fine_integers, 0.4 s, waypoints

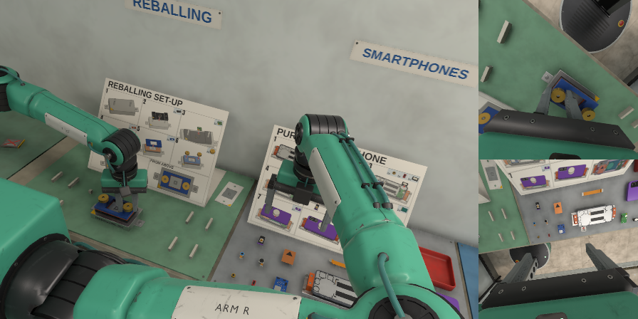R 416 -489 256, 0 0 -100, 0 -100 0, 110. L 449 -44 57, 0 1 -100, -43 90 1, 28. Base. Camera -125 -486 793, 76 19 -61, 32 -94 11
41610,-48914,25617,-31394,8,24,11000,44908,-4381,5717,-6954,30596,113,2770,0,0,0

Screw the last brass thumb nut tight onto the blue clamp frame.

41714,-48865,25580,-31408,7,14,11000,45048,-4333,5746,-11463,29144,151,1664,0,2,6
